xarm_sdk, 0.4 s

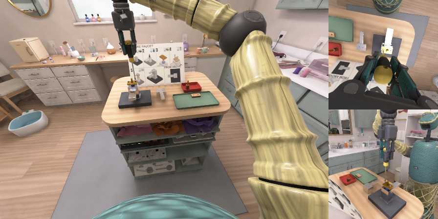R 772 115 310, 0 1 -100, 4 100 1, 31. Base. Camera 132 -34 463, 76 -2 -65, -4 -100 -2
arm.set_servo_cartesian([772.0, 114.9, 309.7, 179.7, 0.0, 177.7])
arm.set_gripper_position(232)
base.move(0.0, 0.0, 0.0)

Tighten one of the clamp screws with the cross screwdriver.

arm.set_servo_cartesian([772.4, 114.2, 301.3, 179.8, -0.2, 193.6])
arm.set_gripper_position(159)
base.move(0.2, 0.0, 0.0)
